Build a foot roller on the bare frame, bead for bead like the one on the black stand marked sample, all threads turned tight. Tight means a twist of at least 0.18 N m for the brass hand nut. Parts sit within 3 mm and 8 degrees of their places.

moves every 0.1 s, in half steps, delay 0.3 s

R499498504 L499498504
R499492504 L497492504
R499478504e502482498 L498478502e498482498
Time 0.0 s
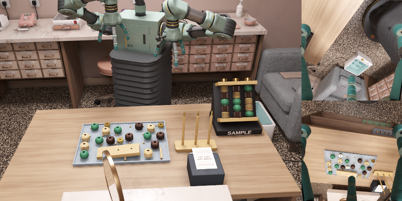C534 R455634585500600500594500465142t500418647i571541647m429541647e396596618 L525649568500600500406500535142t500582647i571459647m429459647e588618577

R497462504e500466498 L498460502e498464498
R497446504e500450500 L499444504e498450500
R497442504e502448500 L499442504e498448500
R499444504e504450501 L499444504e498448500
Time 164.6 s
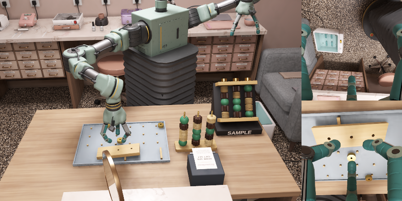C534 R462694473500600500414500551046t500469646i527515646m473516646e418632528 L622634614500600500421500439142t500582647i571459647m429459647e648603673

R500540484499496490500t500480500i518510500m482510500
R500544486499496490500t500482500i516509500m484509500
R501546492499496490500
R502546498t500496500m495503500
R504544503499498496500i502501500
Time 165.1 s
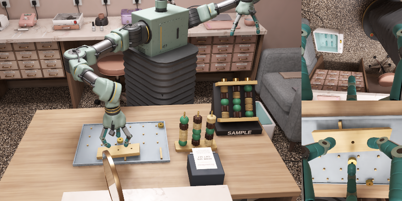C534 R463699471504600500413503550070t500456646i537521647m463521647e419633527 L622634614500600500421500439142t500582647i571459647m429459647e648603673

R504538503
R502524502
hold
hold
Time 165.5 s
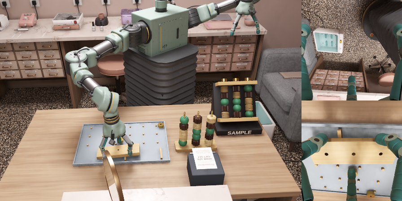C534 R463708469508600501413507548092t500446646i546527647m453527647e419635527 L622634614500600500421500439142t500582647i571459647m429459647e648604673

hold
Rt500504500i497498500m503498500
Rt500512500i490494500m510494500
Rt500512500i490494500m510494500
Rt500512500i490494500m510494500
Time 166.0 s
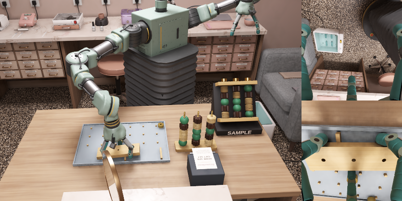C534 R463712469509600500413508548092t500446646i547527647m453527647e420636526 L622634614500600500421500439142t500582647i571459647m429459647e648603673

Rt500498500i489494500m500501500
Rt500501499i498500499m503498499
Rt500504499i496500499m509494498
Rt500508499i493498498m511494498
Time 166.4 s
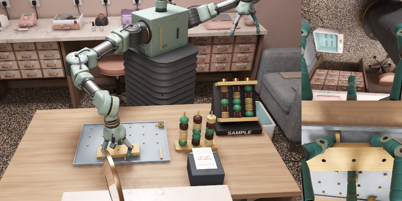C534 R463712469509600500413508548074t500456647i539521647m458524647e420636526 L622634614500600500421500439142t500582647i571459647m429459647e648603673

R502496502
R502494502
R502492502t500504499i494500499
R500488502m510493499
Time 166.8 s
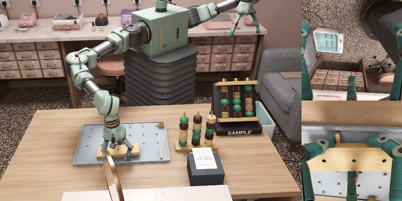C534 R463712469509600500413508548072t500457646i536519646m458524647e420636526 L622634614500600500421500439142t500582647i571459647m429459647e648603673

R500478502i494501499
R500456502
R504432503
R513412506
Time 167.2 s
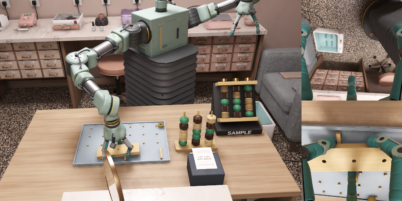C534 R463711469509600500413508548070t500459646i535517646m458525647e420636526 L622634614500600500421500439142t500582647i571459647m429459647e648603673

R527404508
R543404510502500502500
R553410511i494502499
R561416514501500504500
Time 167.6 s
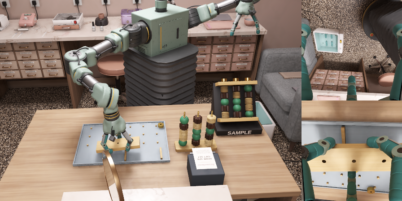C534 R464701469509600500413508548070t500459646i535518646m458525647e419634527 L622634614500600500421500439142t500582647i571459647m429459647e648603673

R565420515
R573426516
R575430516500500502500i495499499
R579434516501500504500
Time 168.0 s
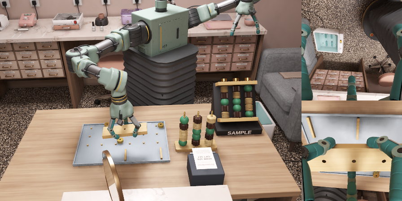C534 R473684471508600501413506548070t500459646i534518646m457524647e423630524 L622634614500600500421500439142t500582647i571459647m429459647e648603673

R582438517e564462470
R586444518
R588448518500500502500
R590454520501500504500
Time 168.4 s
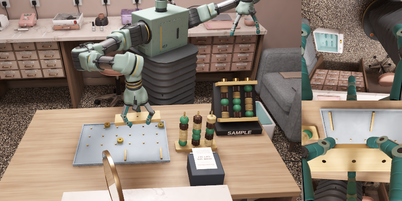C534 R487671473506600501412505548070t500459646i534518646m457524647e432625519 L622634614500600500421500439142t500582647i571459647m429459647e648603673

R592460518
R594468519
R596472519500500502500
R596478521
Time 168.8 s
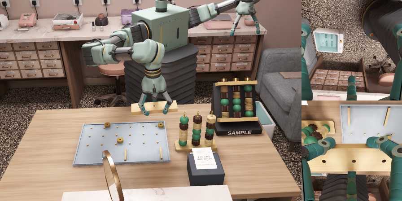C534 R504661476504600501412503548069t500459646i534518646m457524647e445618514 L622634614500600500421500439142t500582647i571459647m429459647e648603673

R598484521500500502500
R598492521
R596498519500500502500
R586504518
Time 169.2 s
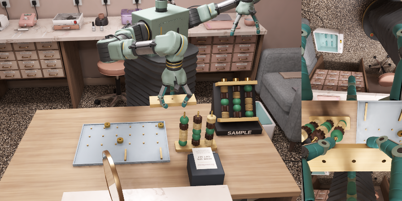C534 R523656480502600502412501548069t500459646i534518646m457524647e461613511 L622634614500600500421500439142t500582647i571459647m429459647e648603673

R573506516
R543504510
hold
R500498502i494501499
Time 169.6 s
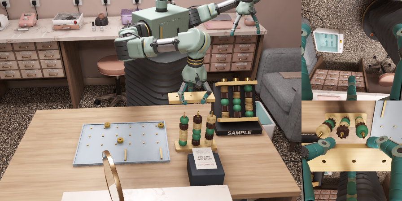C534 R541656483500600502412499548069t500459646i534518646m457524647e477612510 L622634614500600500421500439142t500582647i571459647m429459647e648603673

hold
hold
hold
hold
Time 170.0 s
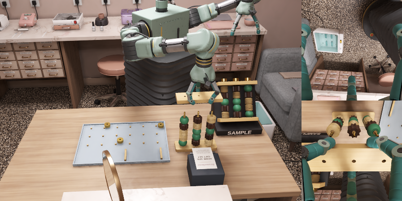C534 R547657484500600502412499548069t500459646i534518646m457524647e483612510 L622634614500600500421500439142t500582647i571459647m429459647e648603673

R496498501
hold
hold
hold
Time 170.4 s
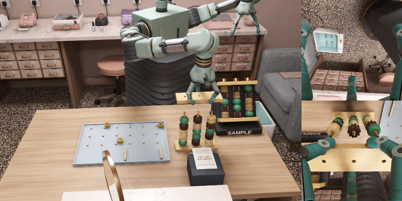C534 R547657484500600502412500548069t500459646i534518646m457524647e483612510 L622634614500600500421500439142t500582647i571459647m429459647e648603673

hold
R498506488
R497516475
R498528471
R499532478
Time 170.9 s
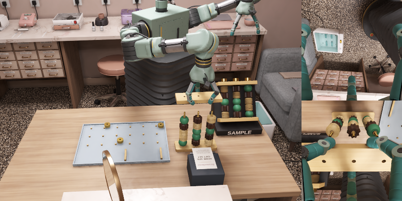C534 R547657484501600502412500548069t500459646i534518646m457524647e482612510 L622634614500600500421500439142t500582647i571459647m429459647e648603673

R498534488498502500500
R499532496
R498520502
hold
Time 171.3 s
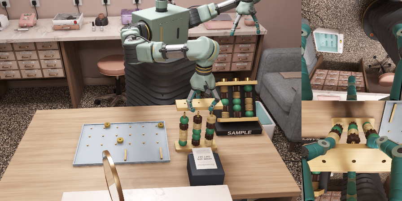C534 R547663479500600502412499548069t500459646i534518646m457524647e484615510 L622634614500600500421500439142t500582647i571459647m429459647e648603673

hold
hold
R498498502
R498500502500498500500
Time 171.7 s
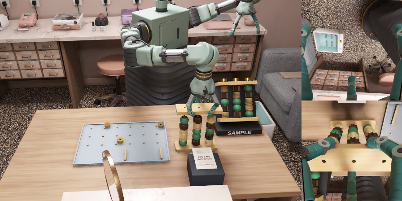C534 R547667479500600501413500549069t500459646i534518646m457524647e484618509 L622634614500600500421500439142t500582647i571459647m429459647e648603673

R498502502
R498506502
R498508502i494502499
R498508502
R498508502
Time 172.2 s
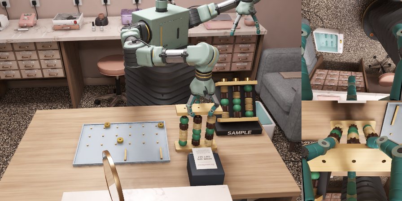C534 R547667478500600501412500548069t500459646i534518646m457524647e484618509 L622634614500600500421500439142t500582647i571459647m429459647e648603673

R498508502i496499499
R498510502
R498510502
R498510502
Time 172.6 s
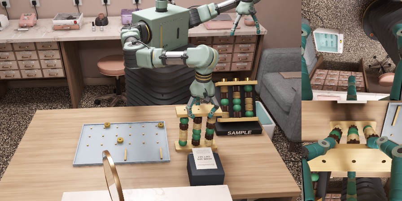C534 R547670478500600501412500548069t500459646i534518646m457524647e483619509 L622634614500600500421500439142t500582647i571459647m429459647e648603673

R498508502
R498508502
R498508502
R498506502
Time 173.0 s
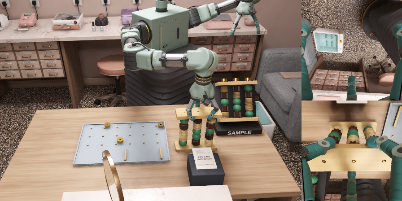C534 R547672478500600501412500548069t500459646i534517646m457524647e483621509 L622634614500600500421500439142t500582647i571459647m429459647e648603673

hold
Ri495501500
hold
hold
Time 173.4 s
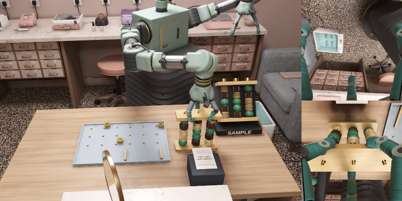C534 R547674478500600501412500548069t500459646i534517646m457524647e483622509 L622634614500600500421500439142t500582647i571459647m429459647e648603673

Rt500502500i497500500m506497500
Rt500499500i500500499m500500501
R498496502t500498500i501501500m499501500
R499494504t500497500i503502500m498501500
R499490504t500496500i504503500m497502499
R497482504t500491500i510507500m494504499
R498462502t500487501i512509501m492505500
R498444502i510508501m495503500
R498454502m499500500
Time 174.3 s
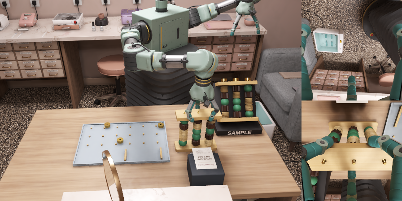C534 R547673478500600501412500548077t500455646i538519646m454526647e483622509 L622634614500600500421500439142t500582647i571459647m429459647e648603673

R498478502m502499500
hold
hold
hold
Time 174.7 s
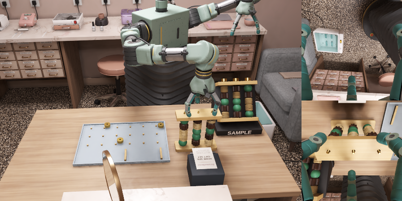C534 R547665479500600501412500548098t500443647i549528647m449530647e484617509 L622634614500600500421500439142t500582647i571459647m429459647e648603673

R494468503500498500500t500508500i493496500m507496500
R483442504500494500500t500512500i490495500m510494500
R452438510500484500500i490494500m510494500
R419462516500476500500t500509500i490494500m510494500e427488500
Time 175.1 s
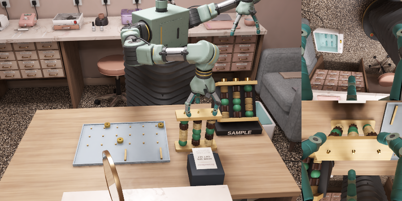C534 R547665478500600501412500548097t500444647i549528647m450529647e484617509 L622634614500600500421500439142t500582647i571459647m429459647e648603673

R393492518500468500500t500511500i490494500m510494500
R383514517500464500500t500512500i489494500m511494500
R383532517500460500500t500513500i489494500m511494500
R389538518500460500500t500503499i496498499m504498499
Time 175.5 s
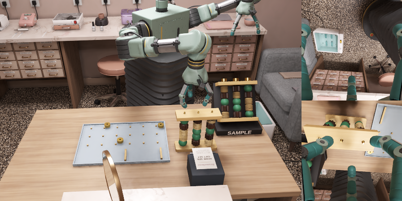C534 R537656480500600501407500538069t500457647i537521647m462522647e477611510 L622634614500600500421500439142t500582647i571459647m429459647e648603673

R396540521502458502500t500507498i492496498m508495498
R401542519500458502500t500502500i499499500m501499500
R405544518500458500500t500505499i495497499m505497499
R405548516500460500500t500500501i500500501m501500501
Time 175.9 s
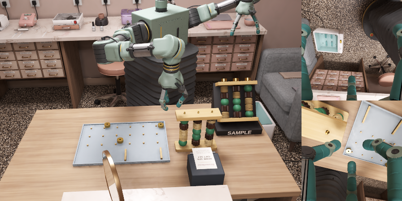C534 R515662483500600500401500513046t500469647i526515646m473516646e454615512 L622634614500600500421500439142t500582647i571459647m429459647e648603673

R405552518502460500500t500502499i497498499m504498499
R405556518500458500500t500499501i501501501m499500501
R405560518500458500500
R405562516500458500500
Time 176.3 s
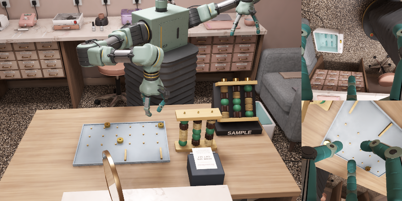C534 R497671486500600500401500485038t500473646i523513646m476514646e436620517 L622634614500600500421500439142t500582647i571459647m429459647e648603673

R405568516500462500500
R407572518500464500500
R415570517500470500500i501500500
R430560513500476500500
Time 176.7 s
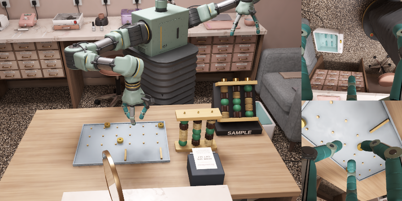C534 R478683489500600501409500458039t500472647i523514647m476513647e421627526 L622634614500600500421500439142t500582647i571459647m429459647e648603673

R457538508500486500500
hold
hold
hold
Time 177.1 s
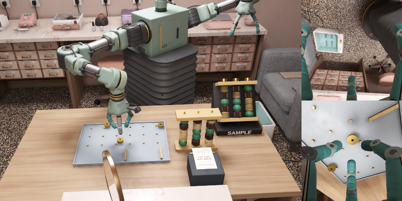C534 R463697491500600501419500442039t500472647i524514647m476513647e410632535 L622634614500600500421500439142t500582647i571459647m429459647e648603673

hold
hold
hold
R502496502
hold
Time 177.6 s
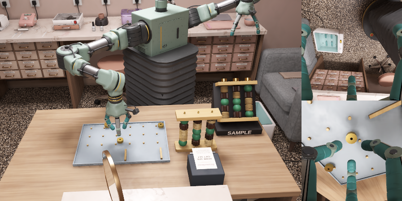C534 R462698491500600501419500441040t500472647i524514647m476513647e409632536 L622634614500600500421500439142t500582647i571459647m429459647e648603673

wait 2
R499516504
R499538504
R499552504
R500554502498500500500
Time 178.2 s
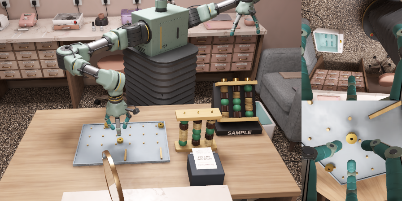C534 R462698491500600501419500441040t500472647i524514647m476513647e409632536 L622634614500600500421500439142t500582647i571459647m429459647e648603673

R500550502
R500544502
R500526502
hold
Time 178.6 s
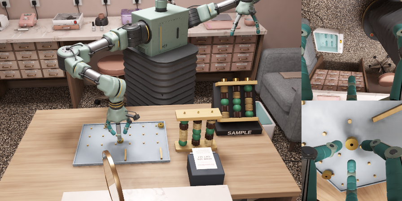C534 R462706491500600501419500441040t500472647i524514647m476513647e410633535 L622634614500600500421500439142t500582647i571459647m429459647e648603673

hold
hold
Rt500505500i496498500m504498500
R500498502t500506500i495497500m505498500
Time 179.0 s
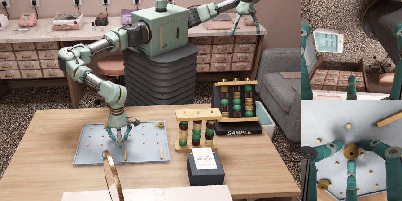C534 R462713491500600500419500441040t500472647i524514647m476513647e410634535 L622634614500600500421500439142t500582647i571459647m429459647e648603673

Rt500506500i495497500m505498500
R500496502t500506500i495497500m505497500
R500496502t500502499i498499499m502499499
R500498502t500507496i491495495m509495495
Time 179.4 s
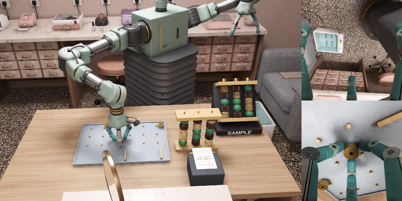C534 R462713491500600500419500441031t500477647i521512647m479512647e410634535 L622634614500600500421500439142t500582647i571459647m429459647e648603673

R500498502t500513493i483490490m516491490
R501494504t500517492i480488488m520488488
R501488504i480488488
R502478502t500517491i479488487m519488488
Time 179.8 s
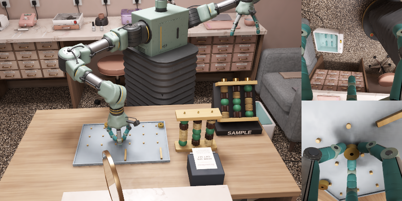C534 R462713491500600500419500441023t500481646i517510646m483510645e410634535 L622634614500600500421500439142t500582647i571459647m429459647e648603673

R502452502500498500500
R506426501500494500500m519488489
R522404499500486500500t500518490i478486486m521487487
R543396498500480500500t500521489i475484483m524485484
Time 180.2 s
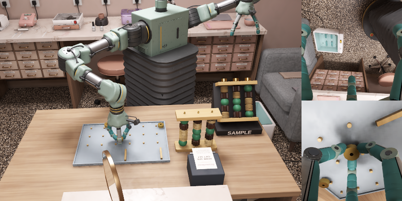C534 R463711491500600500419500441021t500481646i516510645m484510645e410634535 L622634614500600500421500439142t500582647i571459647m429459647e648603673

R565398497500474502500t500523487i472482480m527483481
R577406494500470502500t500525485i471482478m528482479e555470453
R590414494500468500500t500525486m527482480e568460446
R594420492500466500500t500524486i472482479e576456446
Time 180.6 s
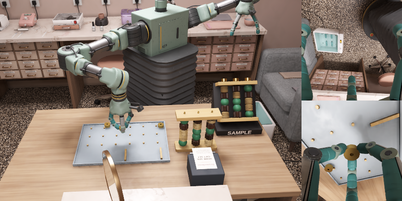C534 R468693491500600500425500433021t500482645i516510645m485510645e411632534 L622634614500600500421500439142t500582647i571459647m429459647e648603673

R598426493500466500500e580460448
R602432493500464500500
R606438494500462500500
R608444492500462500500
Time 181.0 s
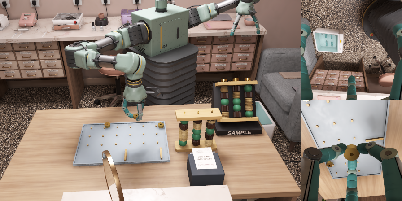C534 R485678489500600500442500419021t500482645i516510645m485510645e422625525 L622634614500600500421500439142t500582647i571459647m429459647e648604673

R610448490500462500500
R612452491500464500500
R612458491500464500500
R614462491500464500500
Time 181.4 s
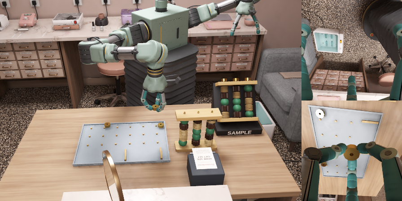C534 R505667487500600500463500407021t500482645i516510645m485510645e439617516 L622634614500600500421500439142t500582647i571459647m429459647e648603673

R616470491500466500500
R616476491498468498500i473481479m526482481
R618484491498470498500
R616492489498472498500
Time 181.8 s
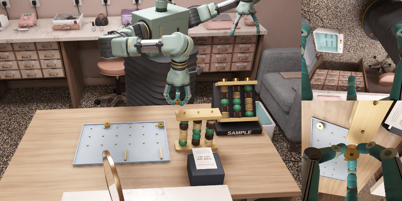C534 R527659485499600501487501401021t500482645i516510645m485510645e460610512 L622634614500600500421500439142t500582647i571459647m429459647e648603673

R604502492498476500500
R584510493500482500500
R549508496
hold
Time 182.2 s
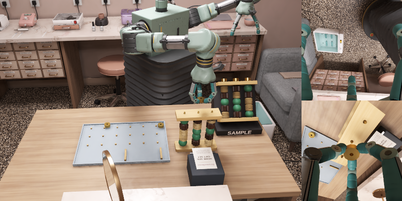C534 R550657483500600500506500400021t500481645i516509645m485510645e483606512 L622634614500600500421500439142t500582647i571459647m429459647e648603673

R498498502498500498500
Rm525481481
R496498501
R500508502
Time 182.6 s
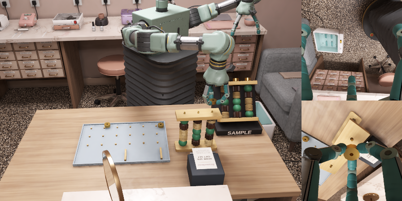C534 R559659482499600500512501401021t500481645i516509645m485510645e496607514 L622634614500600500421500439142t500582647i571459647m429459647e648603673

R504524503
R503536504
R500538502
R496528501
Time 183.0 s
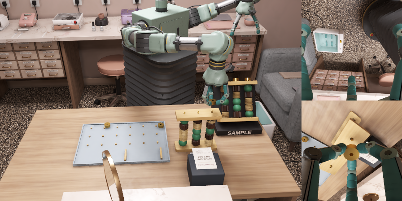C534 R559660482500600500512500401021t500481645i516509645m485509645e496607513 L622634614500600500421500439142t500582647i571459647m429459647e648603673

R496514501
hold
hold
hold
